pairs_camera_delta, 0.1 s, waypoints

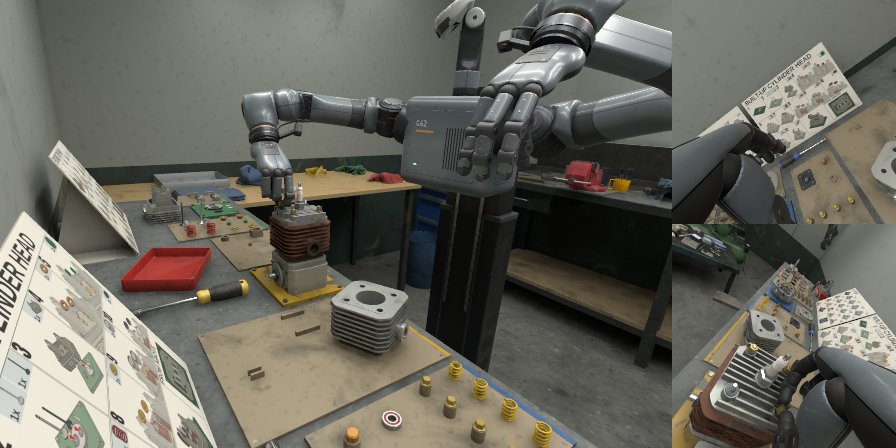R -122 -39 791, -4 95 31, 38 30 -88, 0, tips 16 36 107, 25 56 109, 6 45 63, -13 42 57. L 198 -74 442, -3 96 29, 77 -16 62, 96, tips 17 13 122, 29 -106 123, 6 -107 125, -18 -107 121. Base. Camera 379, 4 -95 -29

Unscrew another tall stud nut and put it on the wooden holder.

R: position x=+0 y=+2 z=-1 rotation rx=+0.5 ry=-14.0 rz=-4.8 thumb thumb_x=+2 thumb_y=+7 thumb_z=-3 index index_x=-1 index_y=-9 index_z=-5 ring ring_x=+0 ring_y=+0 ring_z=+0 | L: position x=+0 y=+0 z=-1 rotation rx=+0.0 ry=+0.0 rz=+0.1 thumb thumb_x=+0 thumb_y=+0 thumb_z=+0 index index_x=+0 index_y=+0 index_z=+0 middle middle_x=+0 middle_y=+0 middle_z=+0 ring ring_x=+0 ring_y=+0 ring_z=+0 | base forward=+0 left=+0 turn_left=+0.1
